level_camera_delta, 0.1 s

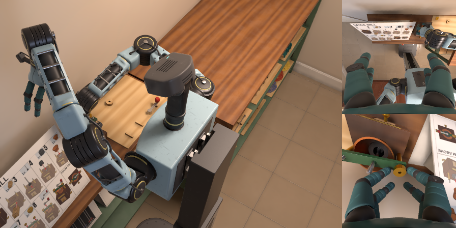R -257 1401 1085, -31 95 7, -27 -2 -96, 32, tips 18 -24 131, 19 24 131, -19 17 129, -19 -17 129. L -274 989 891, 0 100 0, 51 0 86, 112, tips 19 66 131, 19 -66 131, -19 -66 131, -19 66 131. Base. Camera 1572, 7 76 65, 100 -9 0

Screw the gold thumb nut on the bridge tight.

R500499491500432502499t500501500i500501500m500505501r500494502 L500500500 B500500500
